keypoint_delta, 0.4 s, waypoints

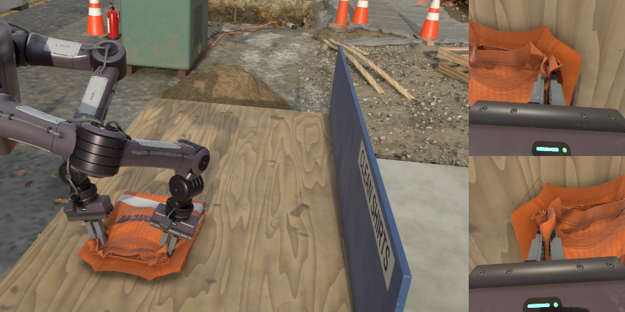R -134 805 1106, -24 97 5, -95 -25 19, 9. L -314 805 1141, 24 97 -5, -95 25 19, 7. Base. Camera 867, 2 43 90, 100 -5 0

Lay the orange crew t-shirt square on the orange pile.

R496498502557505488496504500 L504498500432507513512503497 B500500500
